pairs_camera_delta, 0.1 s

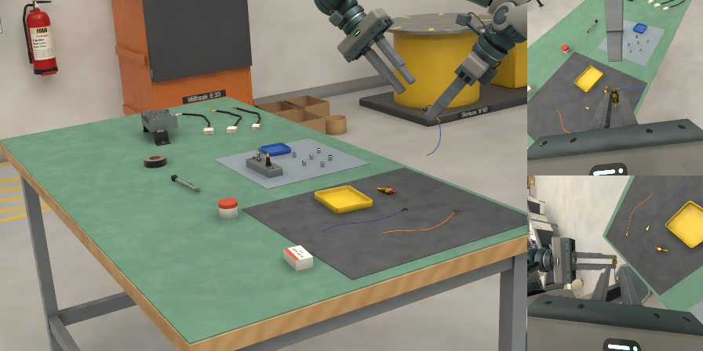R 313 -205 1820, 60 78 -16, -57 56 61, 22. L 373 -138 1799, -53 68 51, 42 -32 85, 18. Camera 652, -7 -94 -32

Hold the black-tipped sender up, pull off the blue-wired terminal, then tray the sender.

R: position x=+15 y=+15 z=-11 rotation rx=-1.6 ry=-0.1 rz=-1.4 | L: position x=-6 y=-14 z=+0 rotation rx=+3.1 ry=+7.9 rz=+6.9 grip=-18
